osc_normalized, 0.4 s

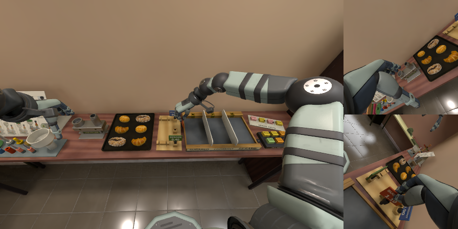R 528 -160 123, 2 1 -100, 15 99 1, 0, tips 11 34 104, 19 43 106, 6 45 106, -8 35 48. L 458 251 280, 0 1 -100, -100 0 0, 81, tips 13 10 103, 18 -89 104, 3 -89 105, -11 -90 102. Base. Camera 133 -18 582, 68 -16 -71, -23 -97 0

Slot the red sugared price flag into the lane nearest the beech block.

[0.179, -0.202, 0.035, 0.073, -0.015, -0.884, 1.00, 0.000, 0.000, 0.000, 0.000, 0.000, 0.000, 0.000, 0.000, 0.000, 0.000, 0.000, 0.000, 0.000, -0.002, 0.000, 0.000, 0.000, 0.000, -1.00, 0.000, 0.000, 0.000, 0.000, 0.000, 0.000, 0.000, 0.000, 0.000, 0.000, 0.000, 0.000, 0.000, 0.000, 0.000]
